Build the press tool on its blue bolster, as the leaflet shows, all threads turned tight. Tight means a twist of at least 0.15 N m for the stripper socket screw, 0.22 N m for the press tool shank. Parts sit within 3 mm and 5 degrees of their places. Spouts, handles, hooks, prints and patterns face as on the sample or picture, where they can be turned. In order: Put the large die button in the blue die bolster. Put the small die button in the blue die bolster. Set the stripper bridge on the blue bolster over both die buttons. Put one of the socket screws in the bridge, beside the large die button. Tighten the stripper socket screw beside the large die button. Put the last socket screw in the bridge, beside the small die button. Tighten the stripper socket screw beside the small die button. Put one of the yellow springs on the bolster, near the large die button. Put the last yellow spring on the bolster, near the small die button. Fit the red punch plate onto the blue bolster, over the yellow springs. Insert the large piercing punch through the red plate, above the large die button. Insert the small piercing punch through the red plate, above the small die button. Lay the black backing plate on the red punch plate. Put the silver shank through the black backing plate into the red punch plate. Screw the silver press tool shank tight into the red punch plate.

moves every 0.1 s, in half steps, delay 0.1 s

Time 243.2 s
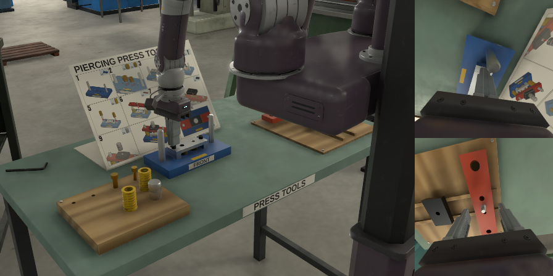C524 R568641625499600499438500579064e578523591 L476639547500600499427500568000e491521518

L498518499
L498526499
L498530499500502500500
L498532499500514500500
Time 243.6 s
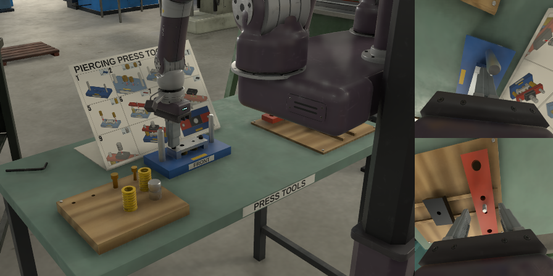C524 R569640624499600500438500579064e577523591 L476639547499600500427500568000e491522518

L498532499501530498500
L499532497499546497500
L499532497498552499500
L499532497500542500500
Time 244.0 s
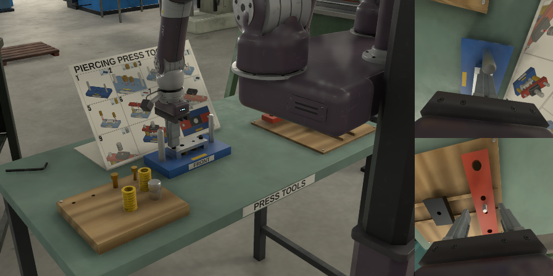C524 R569640624499600500438500579064e578523591 L475639547500600500445500584000e491522518

L499532497500530500500
L500532496498522499500
L500532496498520499500
L500532496498520499500
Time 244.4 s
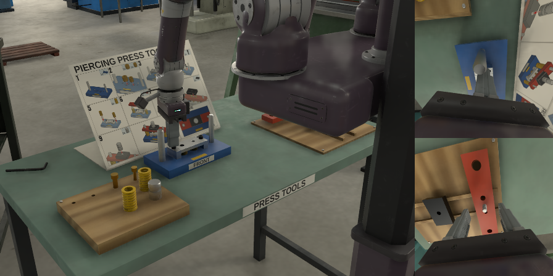C524 R569640625499600500438500579064e578523591 L475639547500600500463500593000e491522518

L500532496500522500500
L500532496500524500500
L500532496498524499500
L500532496498518499500
